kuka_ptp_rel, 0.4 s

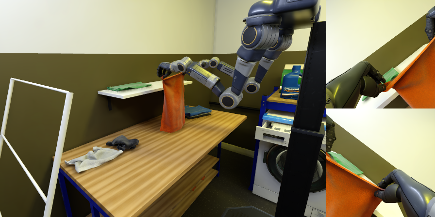R joints 24 31 -39 94 8 -38 12, 660 -112 1248, 67 16 -73, 71 17 69, 0, tips 19 40 126, 23 52 126, 8 50 127, -12 47 122, -28 49 109. L joints -26 29 30 95 16 -45 -27, 658 125 1247, 66 -16 -73, -71 16 -68, 0, tips 15 -36 125, 21 -52 126, 4 -50 125, -13 -47 122, -28 -49 109. Torso joints 810. Base. Camera -107 998 1354, 64 -72 -28, -75 -66 -3

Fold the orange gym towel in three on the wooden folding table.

R: PTP_REL {A1 2.75, A2 -8.40, A3 -1.51, A4 5.24, A5 -1.58, A6 -0.92, A7 -3.18}
L: PTP_REL {A1 -2.41, A2 -8.48, A3 0.49, A4 5.03, A5 0.74, A6 1.19, A7 2.69}
L: GRIP(0.0)
